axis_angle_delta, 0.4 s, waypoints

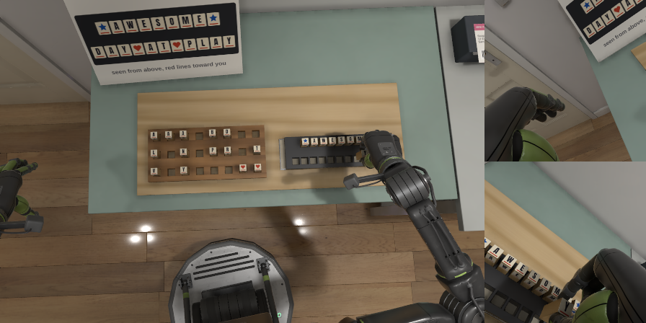R 429 -452 130, 0 0 -100, 99 -17 0, 6, tips 15 31 124, 16 59 126, 7 45 63, -10 43 56, -22 42 51. L 480 312 244, 0 0 -100, -100 0 0, 96, tips 15 12 123, 21 -106 124, 4 -106 125, -13 -107 122, -28 -104 102. Base. Camera 329 -125 1060, 15 -3 -99, -20 -98 -1

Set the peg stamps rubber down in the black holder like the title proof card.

right position: -1.1 -8.1 -2.7; gripper: 0.0; thumb: 0.2 1.5 -0.5; index: 0.3 -1.5 -0.5; middle: 0.0 -0.1 0.1; ring: 0.0 0.0 0.0; little: 0.0 0.0 0.0
left position: 0.0 0.0 0.0
base: 0.0 0.0 0.0
